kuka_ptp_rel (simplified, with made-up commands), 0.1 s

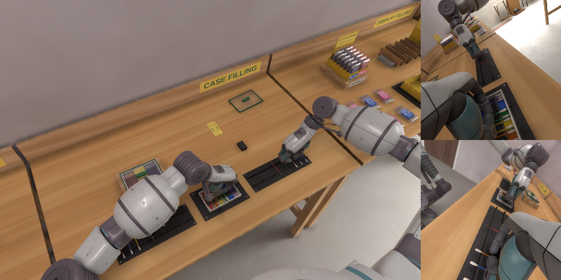R joints 124 84 -94 95 126 -76 -79, 605 -516 14, -3 0 -100, 9 100 0, 0, tips 24 45 133, 27 72 135, 9 54 92. L joints 108 19 -75 104 81 -66 -7, 627 -199 16, -3 0 -100, -5 100 1, 0, tips 24 -51 133, 28 -66 135, 9 -55 83. Torso joints 283. Base. Camera 200 160 1025, 51 -35 -79, -53 -85 3

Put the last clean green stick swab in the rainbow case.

R: PTP_REL {A1 -0.06, A2 -0.09, A3 -0.03, A4 -0.13, A5 0.02, A6 0.03, A7 -0.07}
R: SET_thumb({thumb_x 0.0, thumb_y 1.5, thumb_z 0.0})
R: SET_index({index_x 0.5, index_y -2.0, index_z 0.0})
L: PTP_REL {A1 -0.13, A2 -0.04, A3 -0.03, A4 -0.25, A5 0.19, A6 -0.02, A7 -0.32}
L: SET_middle({middle_x 0.0, middle_y -0.1, middle_z 1.2})
